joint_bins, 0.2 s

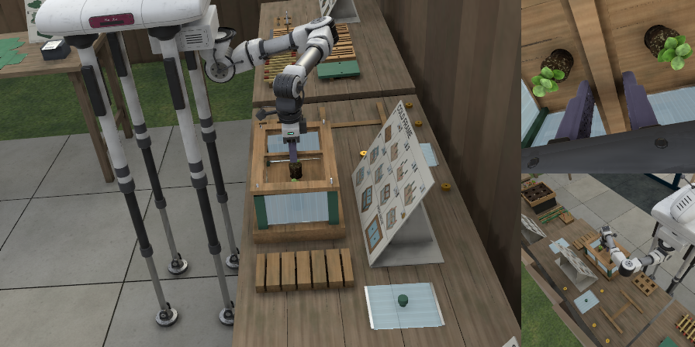R joints 2 104 87 112 75 87 66, 470 -389 171, 0 0 -100, 0 100 0, 30. Torso joints 613. Base. Camera 519 -1766 1058, -9 82 -56, 99 3 -11

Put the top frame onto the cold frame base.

127 128 127 130 128 128 127 0 128 128 128 128
